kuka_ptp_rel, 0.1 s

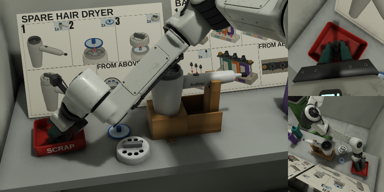R joints 84 81 -129 97 25 -46 -84, 794 -416 28, 45 -41 -79, -67 -74 0, 30. Torso joints 410. Camera 637 367 643, -8 -82 -56, -99 12 -4

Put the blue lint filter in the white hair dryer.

GRIP(33.8)
